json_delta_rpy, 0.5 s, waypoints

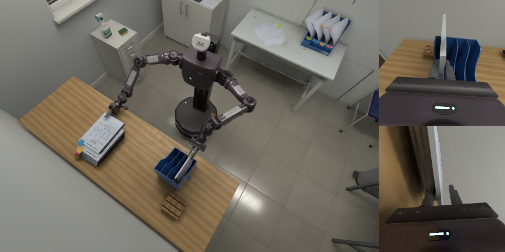R 718 -503 862, 100 1 0, 0 1 100, 36. L 746 265 1022, 92 -9 -38, -10 -100 0, 13. Base. Camera 1116 398 2256, -41 -18 -89, -46 89 3

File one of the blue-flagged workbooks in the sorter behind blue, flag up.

{"right": {"position": {"x": -0.2, "y": 0.8, "z": -0.4}, "grip": 0.00}, "left": {"position": {"x": 0.3, "y": -0.6, "z": 0.1}, "rotation": {"roll": -0.2, "pitch": -0.2, "yaw": 0.0}, "grip": 0.16}, "base": {"forward": 0.1, "left": 0.0, "turn_left": 0.0}}
